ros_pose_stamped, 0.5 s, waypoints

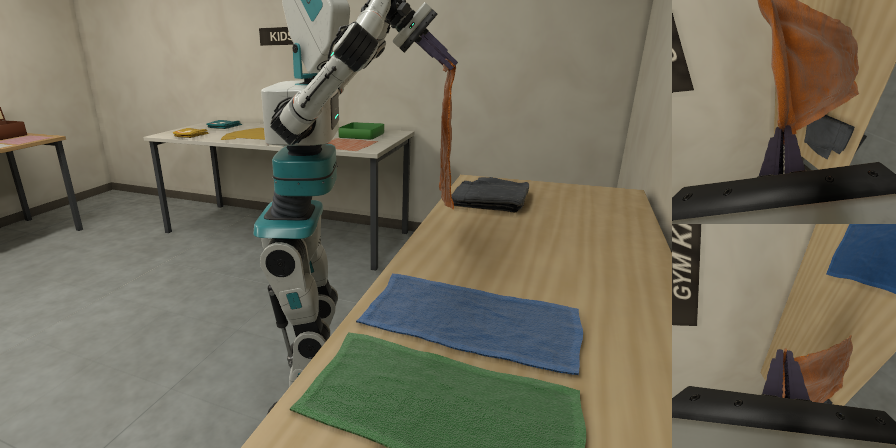R 492 -117 1368, 74 -1 -67, -67 0 -74, 5. L 493 112 1367, 75 0 -67, -67 1 -75, 4. Base. Camera 331 -1537 1436, -12 92 -36, 99 11 -3
right_pose: {position: {x: 0.4917, y: -0.1171, z: 1.3679}, orientation: {x: -0.646, y: 0.646, z: -0.289, w: 0.285}}
right_gripper: {position: 0.0047}
left_pose: {position: {x: 0.4931, y: 0.1118, z: 1.3675}, orientation: {x: -0.644, y: 0.647, z: -0.287, w: 0.291}}
left_gripper: {position: 0.0037}
base: {forward: 0.0000, left: 0.0000, turn_left: 0.000}

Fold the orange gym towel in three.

right_pose: {position: {x: 0.4916, y: -0.1160, z: 1.3680}, orientation: {x: -0.645, y: 0.648, z: -0.289, w: 0.284}}
right_gripper: {position: 0.0000}
left_pose: {position: {x: 0.4927, y: 0.1120, z: 1.3677}, orientation: {x: -0.643, y: 0.647, z: -0.288, w: 0.291}}
left_gripper: {position: 0.0000}
base: {forward: 0.0000, left: 0.0000, turn_left: -0.235}
